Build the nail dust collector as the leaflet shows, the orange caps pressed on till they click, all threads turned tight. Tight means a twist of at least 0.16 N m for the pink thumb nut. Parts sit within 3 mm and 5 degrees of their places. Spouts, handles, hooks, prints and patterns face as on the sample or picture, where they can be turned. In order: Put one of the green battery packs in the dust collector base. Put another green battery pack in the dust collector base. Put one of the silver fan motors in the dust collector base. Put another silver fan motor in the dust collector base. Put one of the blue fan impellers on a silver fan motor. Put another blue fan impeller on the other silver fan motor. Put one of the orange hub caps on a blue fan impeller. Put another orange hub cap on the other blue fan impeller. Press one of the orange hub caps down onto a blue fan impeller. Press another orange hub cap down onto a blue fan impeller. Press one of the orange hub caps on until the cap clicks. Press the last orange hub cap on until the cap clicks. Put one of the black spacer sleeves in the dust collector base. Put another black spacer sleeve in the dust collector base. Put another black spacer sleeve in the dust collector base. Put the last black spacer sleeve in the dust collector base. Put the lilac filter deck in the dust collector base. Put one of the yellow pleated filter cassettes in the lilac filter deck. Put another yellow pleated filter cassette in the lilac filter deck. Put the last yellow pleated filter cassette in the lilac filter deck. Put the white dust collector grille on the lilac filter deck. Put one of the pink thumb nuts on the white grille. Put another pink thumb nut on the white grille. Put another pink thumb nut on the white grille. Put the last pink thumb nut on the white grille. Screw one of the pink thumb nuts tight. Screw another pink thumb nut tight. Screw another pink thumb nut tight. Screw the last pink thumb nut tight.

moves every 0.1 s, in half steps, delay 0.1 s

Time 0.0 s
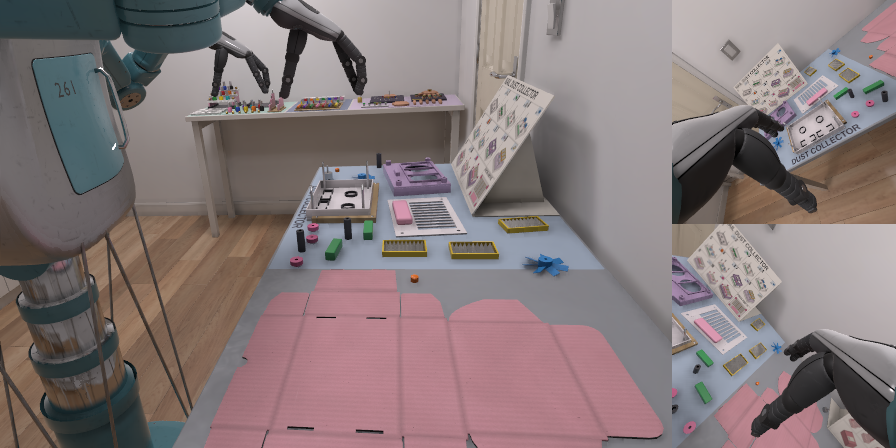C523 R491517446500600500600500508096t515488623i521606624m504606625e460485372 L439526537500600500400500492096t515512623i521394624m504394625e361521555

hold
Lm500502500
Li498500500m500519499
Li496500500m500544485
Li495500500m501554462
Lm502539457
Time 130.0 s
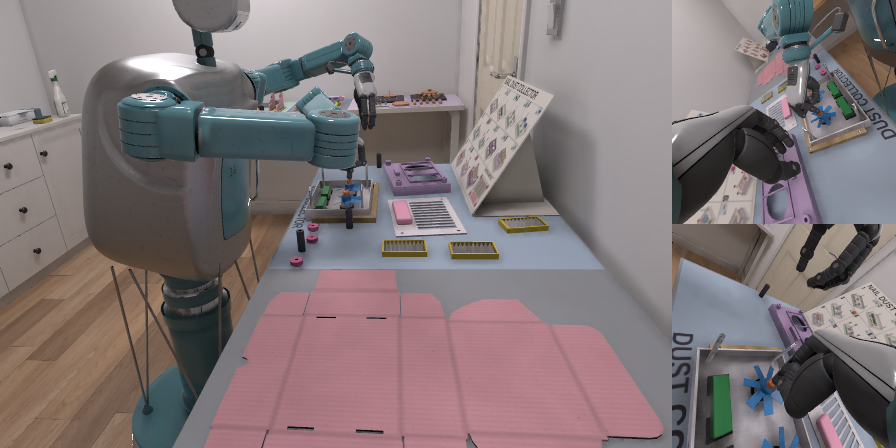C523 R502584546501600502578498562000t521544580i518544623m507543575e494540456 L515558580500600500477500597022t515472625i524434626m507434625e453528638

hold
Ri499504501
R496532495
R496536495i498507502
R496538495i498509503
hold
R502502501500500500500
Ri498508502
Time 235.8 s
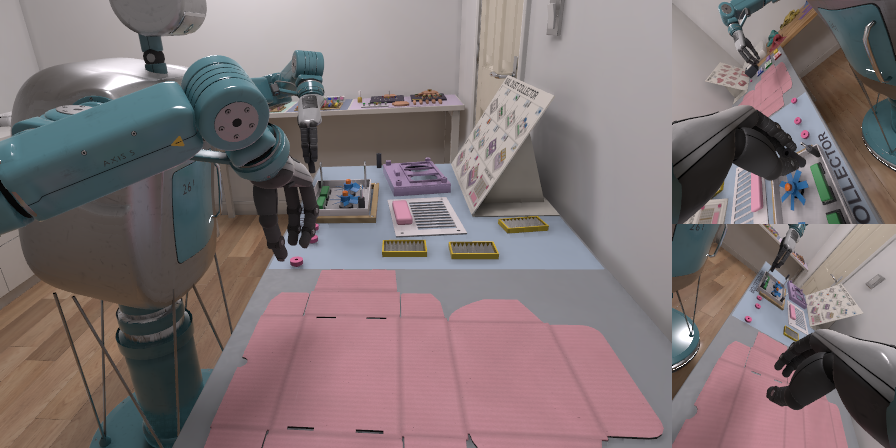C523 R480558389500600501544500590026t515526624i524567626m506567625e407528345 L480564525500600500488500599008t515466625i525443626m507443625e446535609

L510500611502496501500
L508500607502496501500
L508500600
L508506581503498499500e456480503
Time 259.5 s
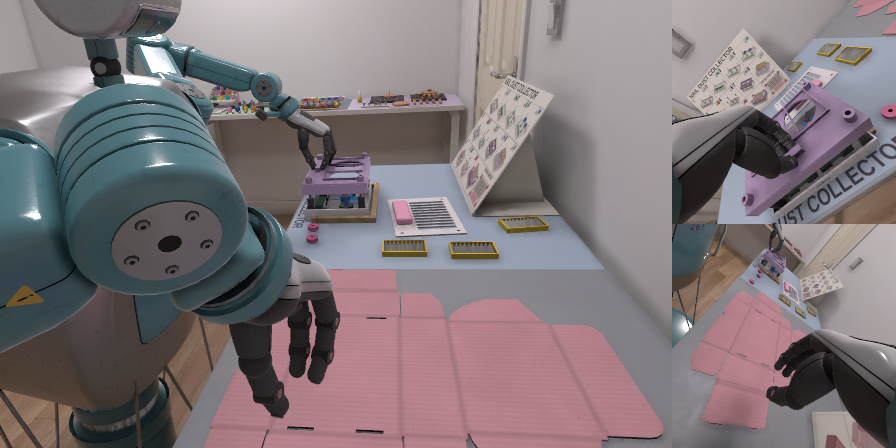C523 R487558325500600500544500590026t515526624i524567626m506567625e414528281 L482573536504600501400503509007t515464624i524442625m506441625e389502538

L500506500
hold
hold
L500500500
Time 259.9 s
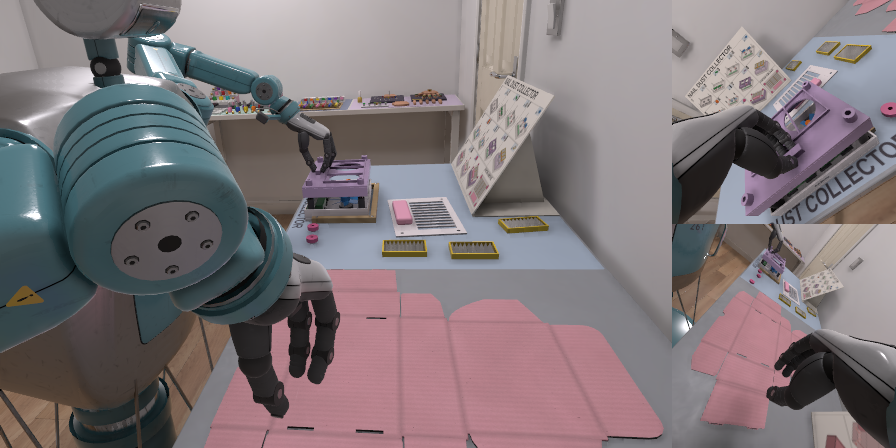C523 R487558325500600500544500590026t515526624i524567626m506567625e414528281 L482575536504600501400504509007t515464624i524442625m506441625e389502539

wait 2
L500508500
L500518500
L500524500
L500524500
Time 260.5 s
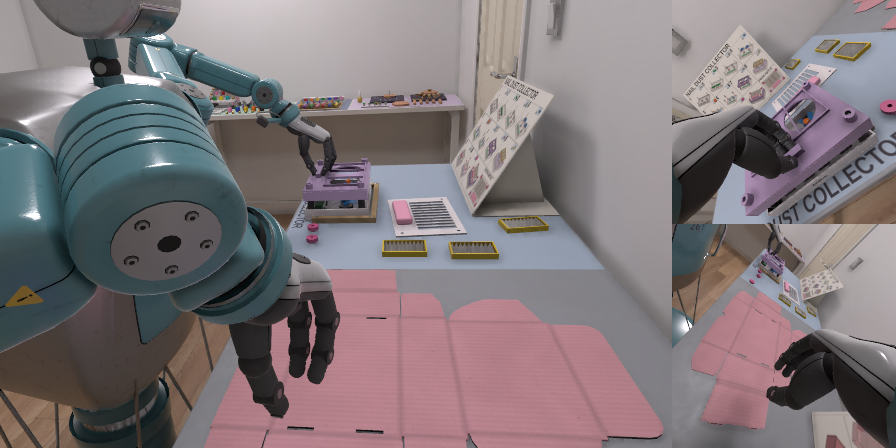C523 R487558325500600500544500590026t515526624i524567626m506567625e414528281 L482577536504600501400503509007t515464624i524442625m506441625e390503539

L500522500
L500518500
L500512500
hold
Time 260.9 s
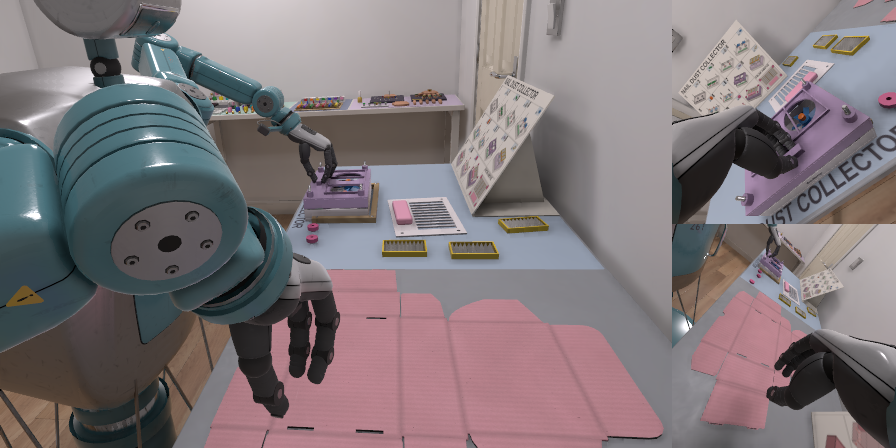C523 R487558325500600500544500590026t515526624i524567626m506567625e414528281 L482582536504600501400503509007t515463624i524442625m506441625e392503540

hold
hold
Lt501492497i499504498m500504498
L500500500t500499500i500501500m500501500
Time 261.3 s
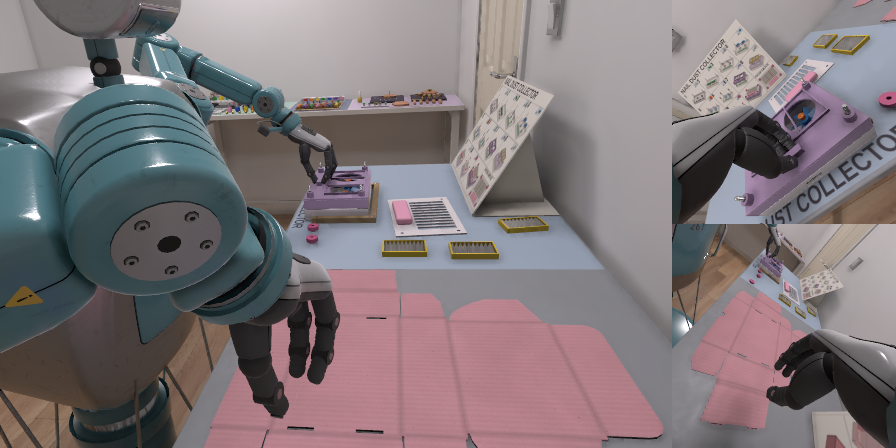C523 R487558325500600500544500590026t515526624i524567626m506567625e414528281 L482582536504600501400503509007t515463624i524441625m506441625e392503540

L500500500500500500500t500501500i500499500m500499500
Lt500502500i500499500m500499500
L500500500t500502500i500498500m500498500
Lt500503500i500497500m500497500
Lt500504500
hold
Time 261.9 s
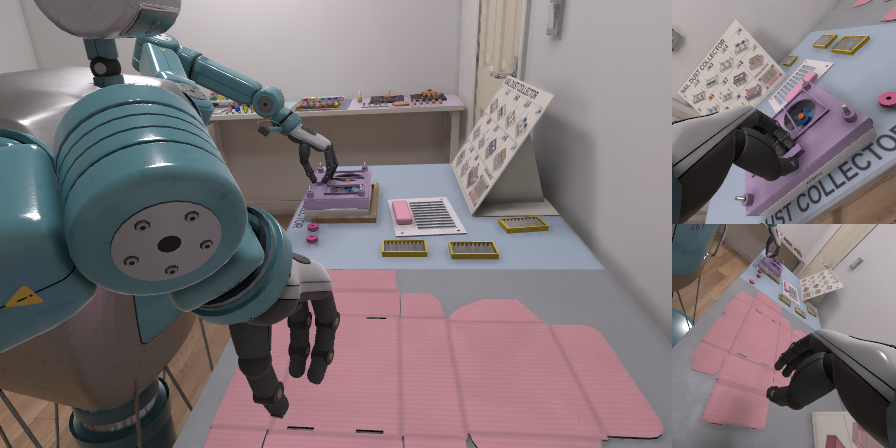C523 R487558325500600500544500590026t515526624i524567626m506567625e414528281 L482582536503600501400503509014t515467624i524438625m506438625e392503540

hold
L500480500t501500500
L501452498t501500500m500498500
L514436485t500506500i500494500m500493500
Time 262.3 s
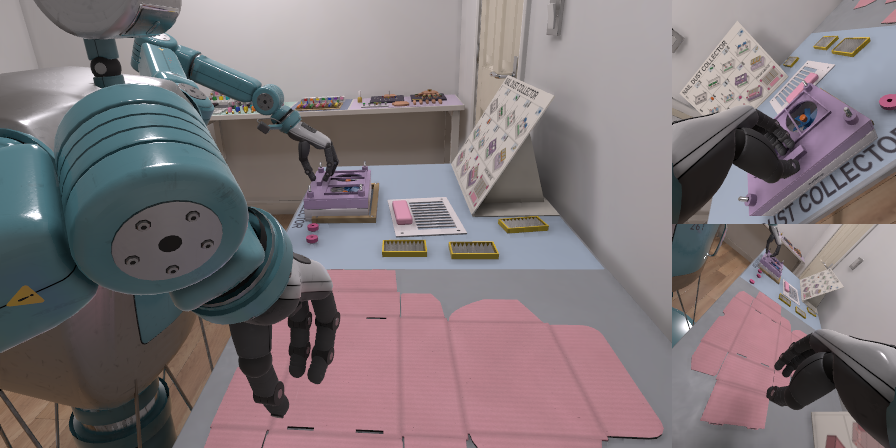C523 R487558325500600500544500590026t515526624i524567626m506567625e414528281 L482579536504600501400503509017t516469624i524437625m506437625e392503540

L530436467499500502500t499512500i500488500m500488500
L553460446499502502500t499517500i500484500m500485500
L568488430t500518500i499483500m500483500e577500532
L578508419t500518500i499483500m500483500
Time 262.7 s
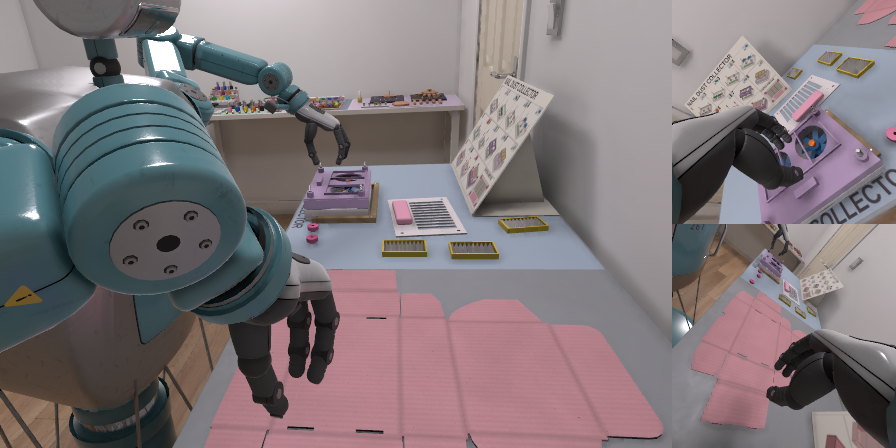C523 R487558325500600500544500590026t515526624i524567626m506567625e414528281 L490568528503600501400502509045t515483624i524423626m506423626e395499540

L579512417500500500500t500518500i500483500m500483500
L579512417t500518499i500486500m500483499
L579512417t500513499i500490500m500487500
L580512418498500499500i500494500
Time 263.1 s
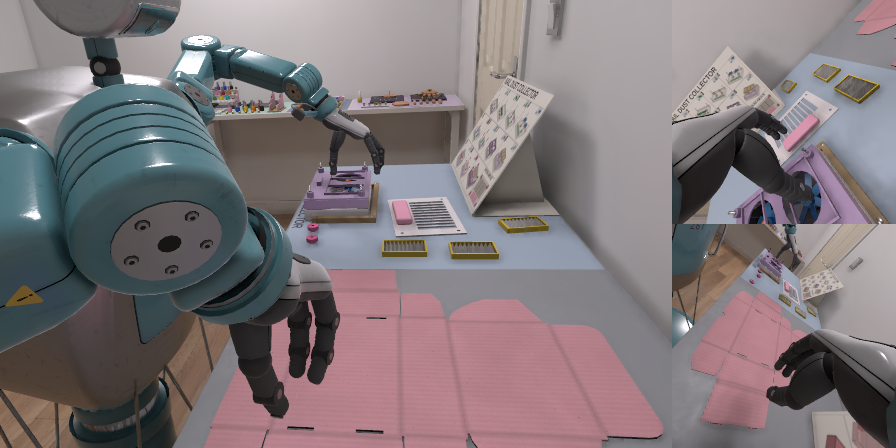C523 R487558325500600500544500590026t515526624i524567626m506567625e414528281 L507571510502600501400502510090t515506624i524401626m506400625e417507549

L580512418i500496499m500497500
L580512418499502502500
L579512417e631626446
L578512414e622592431
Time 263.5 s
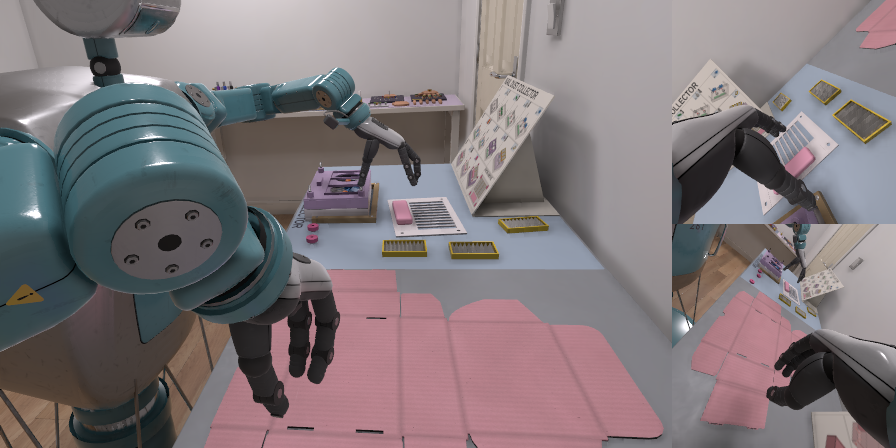C523 R487558325500600500544500590026t515526624i524567626m506567625e414528281 L524573493501600500401501510096t515510624i524398626m507395625e445535549

L579512413e611566421
L578512414
L579512417500502500500
L579512417
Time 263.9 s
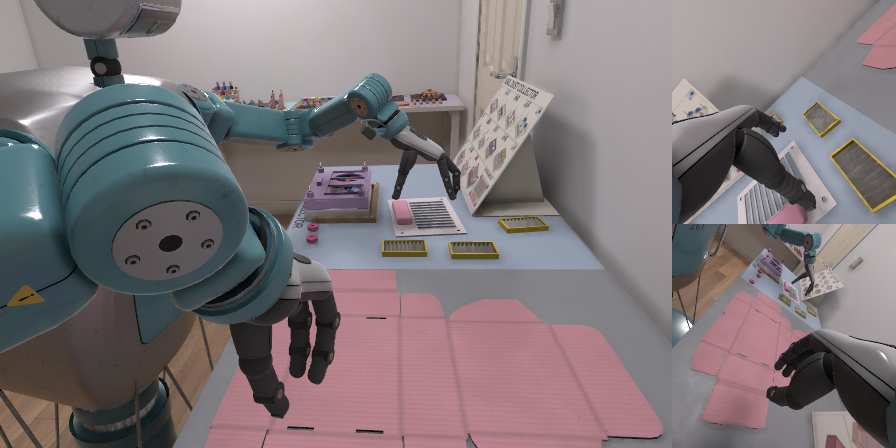C523 R487558325500600500544500590026t515526624i524567626m506567625e414528281 L541575475501600500401501510096t515510624i524398626m507395625e469551533

L579514417500502500500
L568526427
L553544443
L530552467
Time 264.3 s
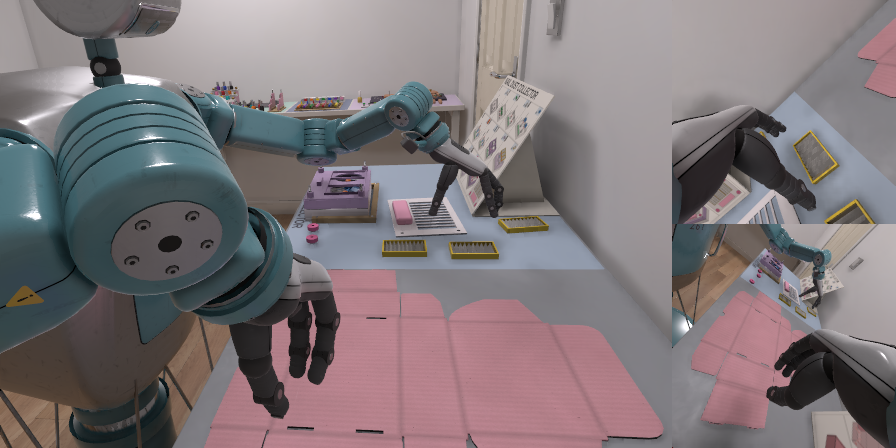C523 R487558325500600500544500590026t515526624i524567626m506567625e414528281 L556580459500600500401500511096t515510624i524398626m507395625e484555514

L512552489
L503536499
L499516502
hold
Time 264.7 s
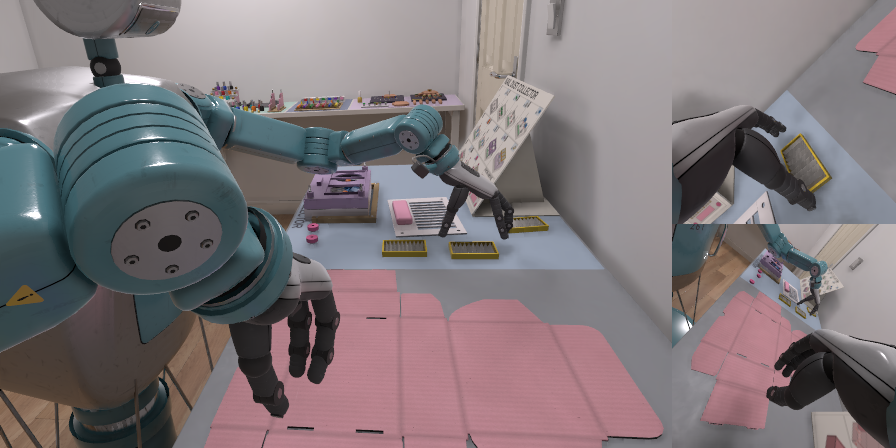C523 R487558325500600500544500590026t515526624i524567626m506567625e414528281 L559589457500600500401500511096t515510624i524398626m507395625e485559510

hold
hold
L500516500500498500500
L499530502
L499534502
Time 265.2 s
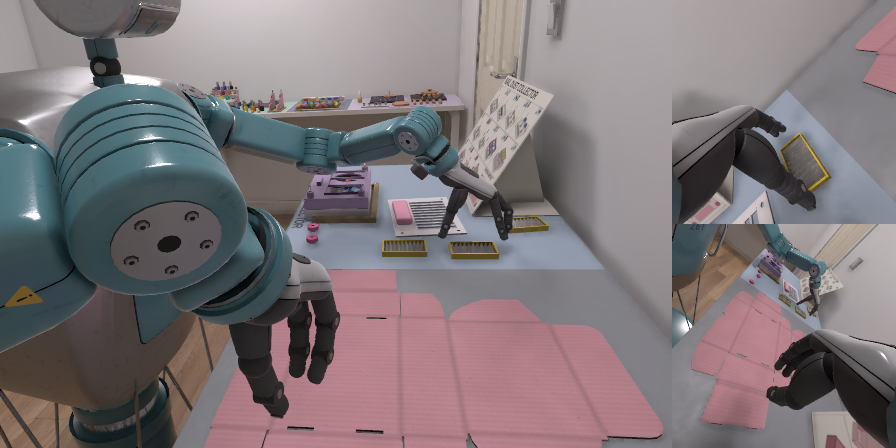C523 R487558325500600500544500590026t515526624i524567626m506567625e414528281 L559590457500600500401500511096t515510624i524398626m507395625e484559510

L502528501t500495501i500501500m500503500
L500518500t500493501i500502500m500505500
L500508500m500505500
Lt500496500i500498499m500505500
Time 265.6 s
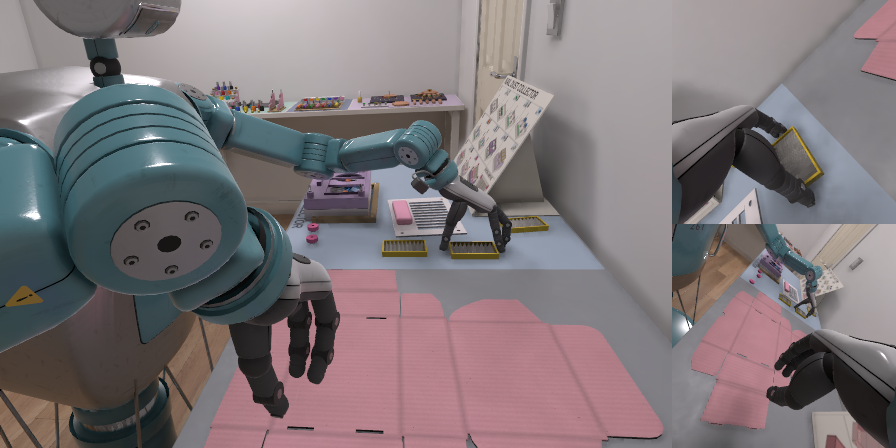C523 R487558325500600500544500590026t515526624i524567626m506567625e414528281 L559596457500600500401500511090t515506625i523402627m506398625e483562510

Lt500501500i500493498m500505500
Lm500505500
Lm500505500
Lm500505500
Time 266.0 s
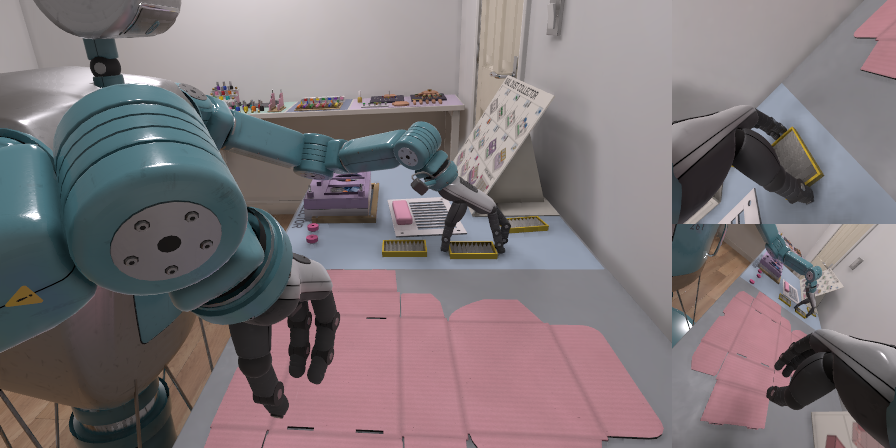C523 R487558325500600500544500590026t515526624i524567626m506567625e414528281 L559596457500600500401500511088t515505624i523400626m506404625e483562510

Lt500498500m500501500
Lt500493501i500501500m500501500
L500486500t500488502i500503501m500503500
L500460500m500505500e511478502
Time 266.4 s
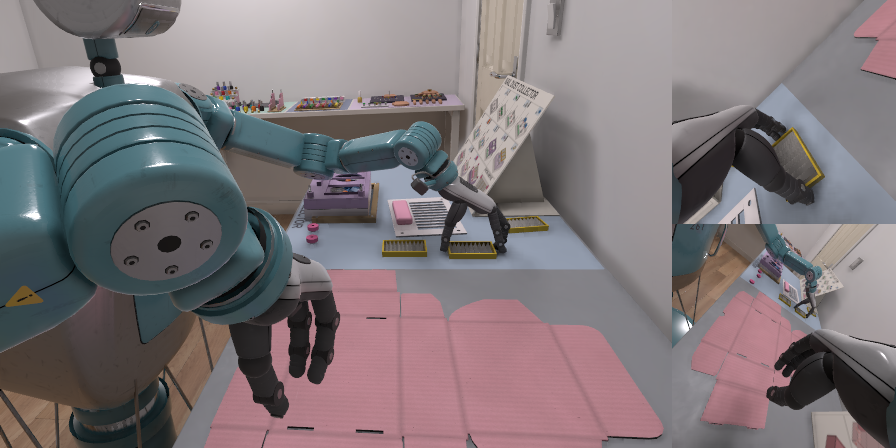C523 R487558325500600500544500590026t515526624i524567626m506567625e414528281 L559596457500600500401500510087t515505624i523399626m506406625e483562510

L498432503m500507500e513466506
L491412511e511460512
L475418532i500501500
L454446561
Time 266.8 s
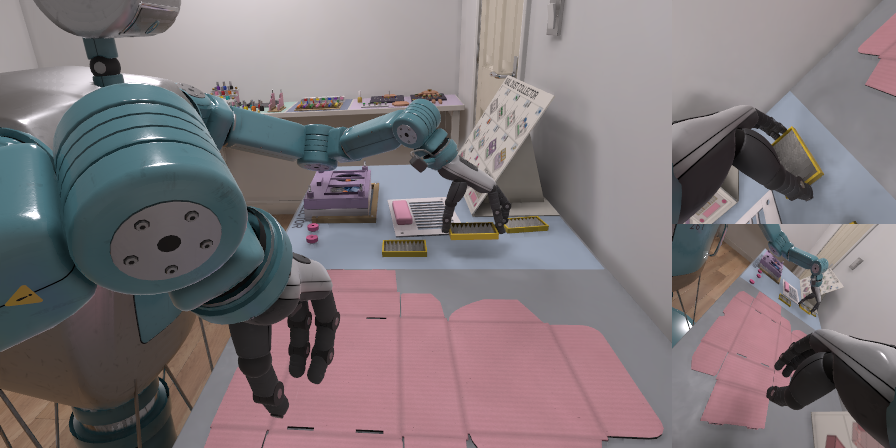C523 R487558325500600500544500590026t515526624i524567626m506567625e414528281 L558583458501600500401501510084t515502625i523401627m506404625e485556511

L440472580
L434484586
L434488586
L433490588
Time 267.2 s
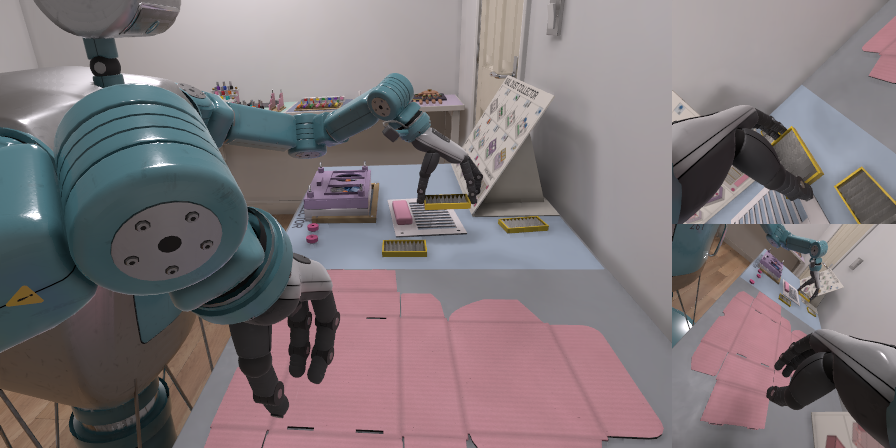C523 R487558325500600500544500590026t515526624i524567626m506567625e414528281 L546575473501600500401501510083t515502625i523402627m506404625e476552526

L433490588
L433488588
L433488588499498502500
L433488588
